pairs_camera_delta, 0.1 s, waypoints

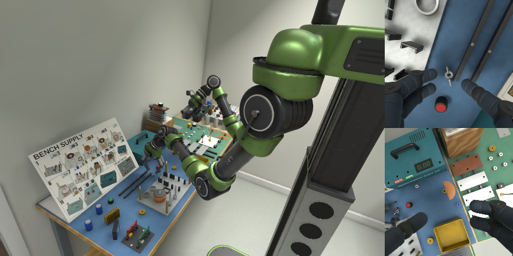R -26 -63 1188, -40 70 59, 66 -23 71, 52, tips 0 -36 132, 12 34 133, -12 34 133. L -205 213 1097, -9 89 46, -98 -17 13, 34, tips 0 26 145, 12 -25 147, -12 -25 147. Base. Camera 1556, 9 -88 -46

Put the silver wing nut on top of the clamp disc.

R: position x=+0 y=+0 z=+0 rotation rx=-0.2 ry=-0.2 rz=-0.5 grip=+1 thumb thumb_x=+0 thumb_y=+0 thumb_z=+0 index index_x=+0 index_y=+1 index_z=+0 middle middle_x=+0 middle_y=+1 middle_z=+0 | L: position x=-2 y=+17 z=+9 rotation rx=+0.4 ry=-0.5 rz=+0.0 grip=+1 thumb thumb_x=+0 thumb_y=+0 thumb_z=+1 index index_x=+0 index_y=+0 index_z=+0 middle middle_x=+0 middle_y=+0 middle_z=+0 | base forward=+0 left=+0 turn_left=+0.0
